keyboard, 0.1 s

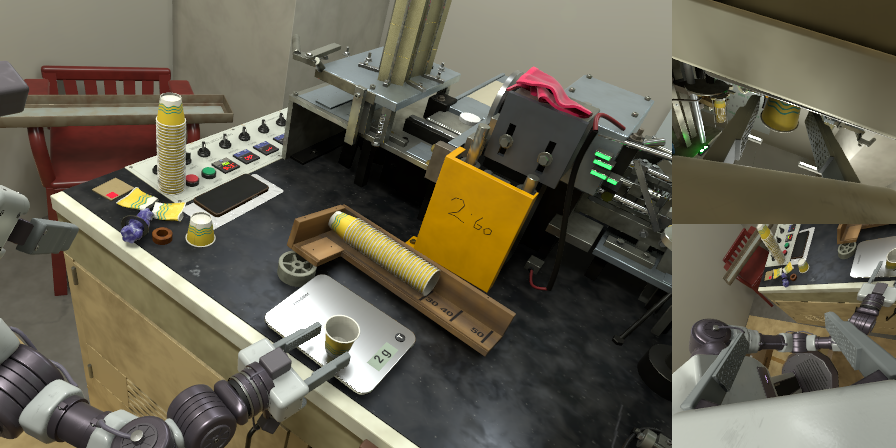R -227 288 345, -8 65 76, 95 28 -14, 104. L 108 640 543, 76 -5 65, -65 0 76, 60. Camera 683, 11 60 80, 98 -18 0

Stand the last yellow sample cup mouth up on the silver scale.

L> a15 r5 s8 k1 l1
